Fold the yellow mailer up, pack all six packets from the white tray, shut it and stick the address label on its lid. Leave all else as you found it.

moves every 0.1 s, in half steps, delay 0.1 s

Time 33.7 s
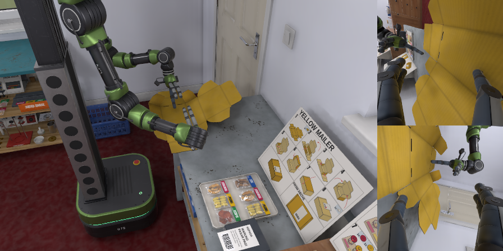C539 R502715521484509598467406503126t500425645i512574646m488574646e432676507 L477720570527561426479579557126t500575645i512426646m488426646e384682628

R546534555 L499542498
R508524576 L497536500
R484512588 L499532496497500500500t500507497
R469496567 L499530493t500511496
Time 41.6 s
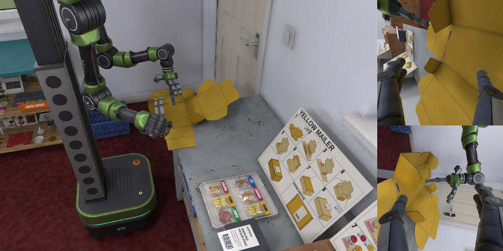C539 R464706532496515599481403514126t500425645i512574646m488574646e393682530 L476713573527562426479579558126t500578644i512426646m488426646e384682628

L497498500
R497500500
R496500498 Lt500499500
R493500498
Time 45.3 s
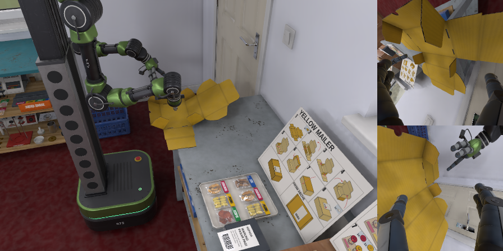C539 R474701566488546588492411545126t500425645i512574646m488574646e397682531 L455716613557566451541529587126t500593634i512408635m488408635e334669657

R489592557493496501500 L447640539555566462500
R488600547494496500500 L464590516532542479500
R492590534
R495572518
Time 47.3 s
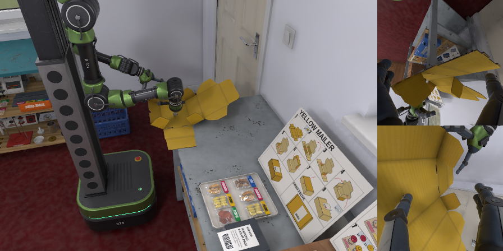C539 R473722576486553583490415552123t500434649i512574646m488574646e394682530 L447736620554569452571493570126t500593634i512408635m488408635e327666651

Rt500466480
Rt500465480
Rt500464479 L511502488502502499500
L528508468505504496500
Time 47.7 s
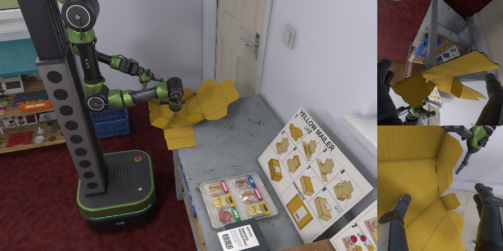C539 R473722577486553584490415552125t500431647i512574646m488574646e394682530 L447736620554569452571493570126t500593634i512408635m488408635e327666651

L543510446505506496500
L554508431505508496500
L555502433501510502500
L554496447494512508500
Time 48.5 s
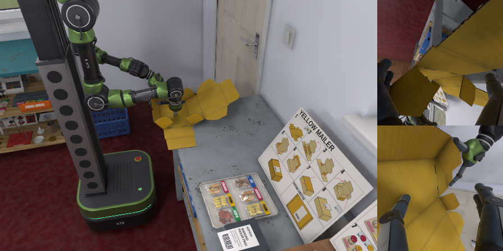C539 R473721577486553584490415552126t500430647i512574646m488574646e394682530 L461736607543570443579501562126t500593634i512408635m488407634e343675649

L558494478486532520500
L554504474487542522500
L546510470490548519500m500502501
L535514470492548515500
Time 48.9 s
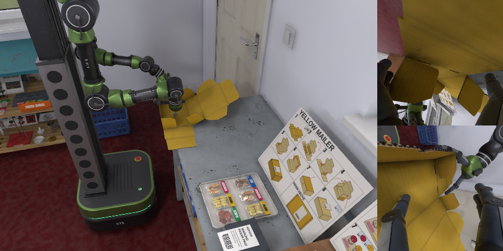C539 R473721577486553584490415552126t500430648i512574646m488574646e394682530 L468737603524569432588514545126t500593634i512408635m488407634e356679642

L525514470495542510500
L516512473498532507500
L513506478500522503500m500503502
L510502484503512497500
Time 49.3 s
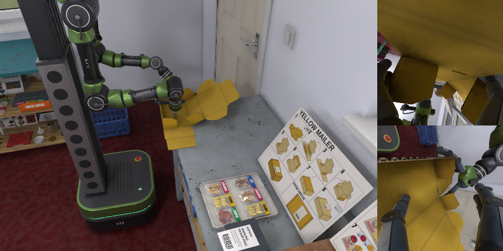C539 R473721577486553584490415552126t500430647i512574646m488574646e394682530 L469738599506567426595518525126t500593634i512408635m488406633e365681640

L506496489503504492500m500504503
L502488490504498483500m500505503
L498480491504498478500
L494474490503498473500m500506503
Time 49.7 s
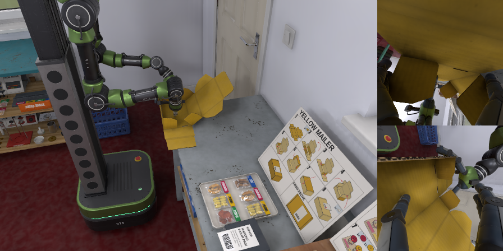C539 R473721577486553584490415552126t500430648i512574646m488574646e394682530 L469736599509568427597512523126t500593633i512408635m488407634e363681641

L492466488503498470500m500505503
L492462488503496473500
L494464490503496479500t500498502
L495474491
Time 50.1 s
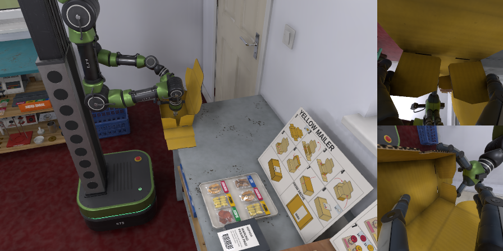C539 R473721577486553584491415552126t500430648i512574646m488574646e394682530 L468731598520567428597498524126t500595632i512408635m488410635e356679642

L499486493503500495500t500497502m500502501
Lt500499501m500501501
Lt500497502i500503502
Lt500495503i500505503m500503502
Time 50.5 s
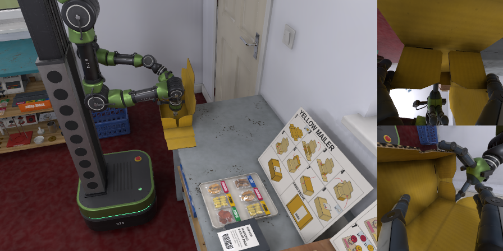C539 R473721577486553584491415552126t500430648i512574646m488574646e394682530 L468729598522567429597495525126t500595632i512408635m488409635e355679642

Lt500496503i500504502m500503502
R497526497511500504500 L502502496t500497502
R499524490522500504500
R501524483532500506500 Lt500499501i500499500
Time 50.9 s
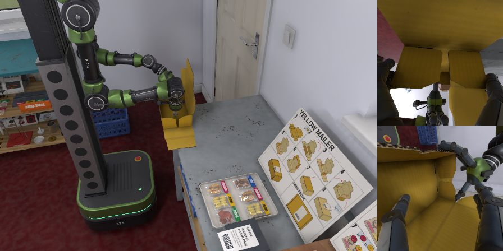C539 R473721577486551585491414550126t500430648i512574646m488574646e394682531 L468729598522567429597495525126t500594633i512412637m488410636e354679642

R501522477541500507500 Lm500502501
R501522477545500509500
R501522477545500509500 Lt500497502i500501500
R501524477545498509500 Lt500496502
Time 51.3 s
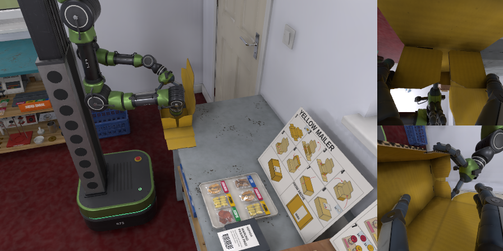C539 R473720573485534593494406534126t500430648i512574646m488574646e395682531 L468729597522567429597495525126t500595633i512411637m488410636e354679642

R501524477545498509500
R500524482539500508500 Lm500503502
R499524490528500505500
Li500499500m500501501
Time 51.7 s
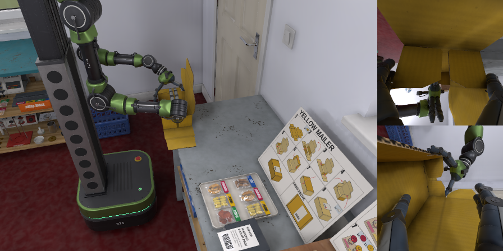C539 R474720570482518597497402517126t500430648i512574646m488574646e399682531 L468729597522567429597495525126t500593633i512412637m488412637e354679642

Lt500500501i500496498m500496498
Li500496498
hold
hold
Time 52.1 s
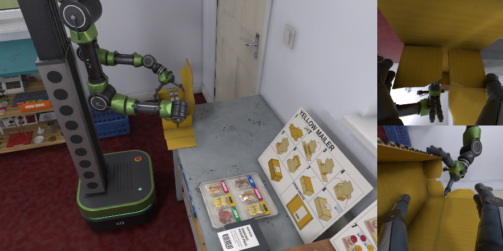C539 R474720570482518597496402517126t500430648i512574646m488574646e399682531 L468729597522567429597495525126t500595633i512409635m488408635e354679642

Lt500506496i500492496m500492496
Lt500506495m500493496
Lt500506495
L502502499500500500500t500502498
L501496510500498503500
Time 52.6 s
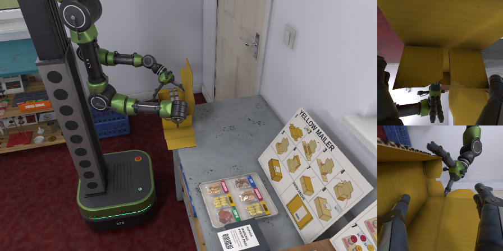C539 R474720570482518597496402517126t500430648i512574646m488574646e399682531 L467729597522567429597495524126t500600629i512401631m488402631e354679642

L495486531498494510500t500499500
L489472560496490522500
L481456591492486534500
L476446612490484546500t500502499
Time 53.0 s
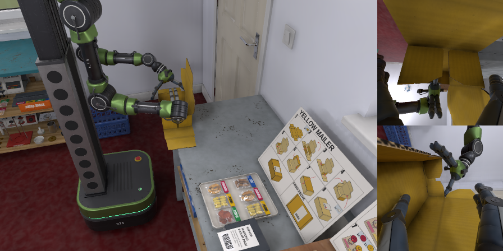C539 R474720570482518597496402517126t500430648i512574646m488574646e399682531 L466727602520567429596501528126t500597631i512401631m488401631e353679640

L472440623488488553500t500503498
L475446610488492550500
L483462574492496536500
L492480539
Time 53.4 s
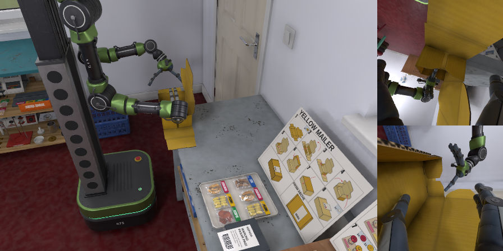C539 R474720570482517597496402517126t500430648i512574646m488574646e399682531 L461718620508566425591526533126t500600629i512401631m488401631e359680634

hold
hold
L503502500500500503500
hold
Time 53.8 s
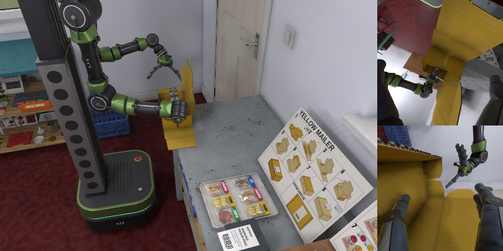C539 R474720570482518597496402517126t500430648i512574646m488574646e399682531 L460716623505565424589532533126t500600629i512401631m488401631e360680634

hold
L499478511488482526500t500492506i500506503m500508505
L496456525476464551500t500487509i500511506m500512508
L495444539466448573500i500511506m500512507
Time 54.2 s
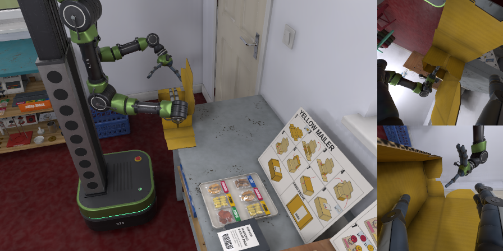C539 R474720570482518597496402517126t500430647i512574646m488574646e399682531 L459714624504562421583542537126t500594634i512406634m488407635e362681634

L498452547461440583500t500491506i500510507m500510506
L505474554460434588500t500487508i500512508m500513508
L515500559462432590500i500511507m500511507
L523526562464430593500t500489506i500513507m500511506
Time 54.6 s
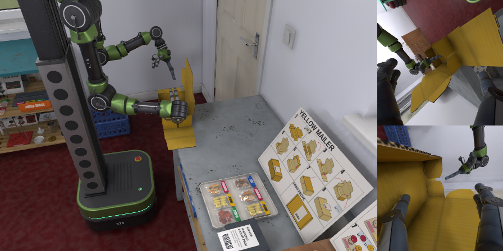C539 R474720570482518597496402517126t500430648i512574646m488574646e399682531 L459708632509546411541579545126t500580643i512419643m488420643e371682636

L527550564468434587500t500489503i500512504m500511503
L518578551477450565500t500490501i500511502m500511501
L508598533t500487500i500511501m500512501
L501600510496488517500t500489500i500512500m500512500
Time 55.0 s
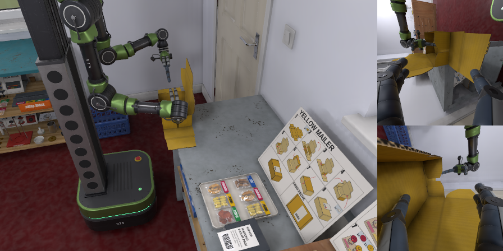C539 R474720570482518597496402517126t500430648i512574646m488574646e399682531 L462717640520537409495593537116t500567646i512433647m488434646e379682639

L501586492t500488500i500512500m500512500
L505560469t500488500i500512500m500512500
L509536450t500488500i500512500m500512500
L512516438t500488500i500512500m500512500
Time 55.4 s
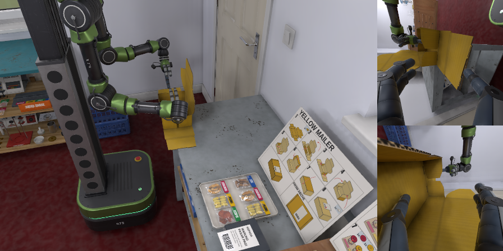C539 R474720570482518597496402517126t500430648i512574646m488574646e399682531 L462728637520537409492593536088t500553646i512447647m488448647e378682639

L513502436t500488500i500512500m500512500
L512482441500500500500t500485501i500512500m500512500
L510466448498500501500t500483502i500512500m500512500
L508456466500500500500t500499501i500512500m500512500
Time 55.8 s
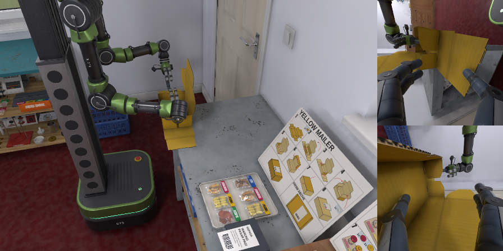C539 R474720570482518597496402517126t500430648i512574646m488574646e399682531 L464727630520540410492592539067t500545645i512461647m488462647e376682638

L503452492501500502500i500512500m500512500
L503464500t500495500i500501500m500501500
L503478500501500502500t500480498i500505498m500505498
Lt500493500i500504500m500503500
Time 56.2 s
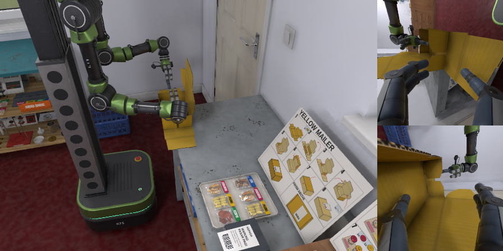C539 R474720570482518597496402517126t500430647i512574646m488574646e399682531 L464721628520541411491591540056t500543646i512469646m488470646e375682638

Lt500492500
Lt500496501
L503502500t500491500i500501500m500500501
L503502500t500487498i500510498m500510498
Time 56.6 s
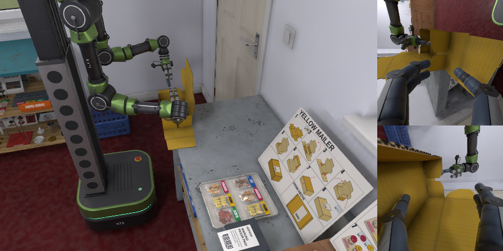C539 R474720570482518597496402517126t500430647i512574646m488574646e399682531 L464720628520541411491591540043t500534646i512474647m488473647e375682638

Lt500497500i500501500m500501500
Lt500495499i500503499m500504499
L504504499t500500501i500496501m500496501
hold
hold
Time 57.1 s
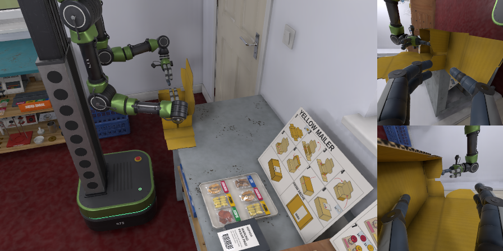C539 R474720570482518597496402517126t500430647i512574646m488574646e399682531 L464720629520541411491591540033t500527645i512476646m488476646e375682638

hold
hold
L496512538496500498500
L490524576493502498500
L487542600
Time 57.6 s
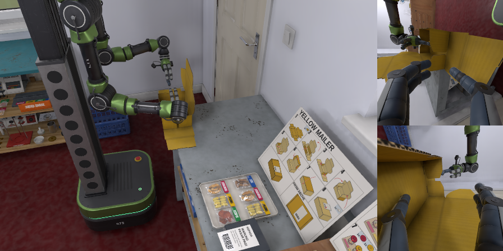C539 R474720570482518597496402517126t500430647i512574646m488574646e399682531 L464721631520540411492592539036t500527646i512475647m488475647e377682638

L488558596
L491574569498500501500
L496582541
L499580511
